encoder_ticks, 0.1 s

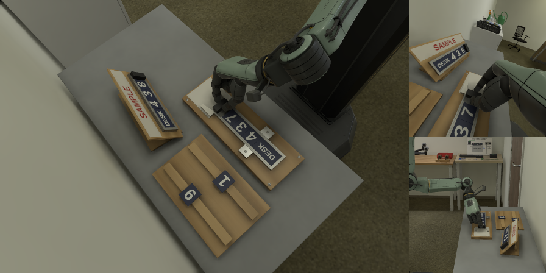R joints -19 -11 99 -42 -85 117, 463 -27 847, 34 -1 -94, 2 -100 2, 5, tips 20 38 148, 22 71 150, 8 55 76, -14 52 67. Torso joints 792. Base. Camera 665 256 1457, -16 -35 -92, -80 59 -9
1830,1924,3179,1566,1082,3381,5,20,38,148,22,71,150,8,55,76,-14,52,67,792,0,0,2048

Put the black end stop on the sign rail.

1814,1928,3178,1568,1070,3391,0,22,51,144,24,58,146,8,55,76,-14,52,67,792,0,0,2048
